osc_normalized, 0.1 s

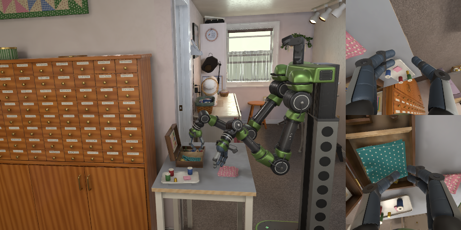R 651 -52 904, -10 0 -100, -100 2 10, 14, tips 0 -16 146, 12 15 147, -12 15 147. L 507 324 951, 26 0 -97, 49 86 13, 35, tips 0 27 145, 12 -25 146, -12 -25 147. Base. Camera 489 1822 1595, 17 -96 -23, -99 -16 -4

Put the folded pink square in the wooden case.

[-0.161, 0.066, -0.005, 0.003, -0.018, -0.006, 0.77, 0.000, 0.000, 0.000, 0.000, 0.000, 0.000, 0.000, 0.000, 0.000, 0.000, 0.000, 0.000, 0.000, 0.000, 0.000, 0.44, 0.000, 0.000, 0.000, 0.000, 0.000, 0.000, 0.000, 0.000, 0.000, 0.000, 0.000, 0.000]
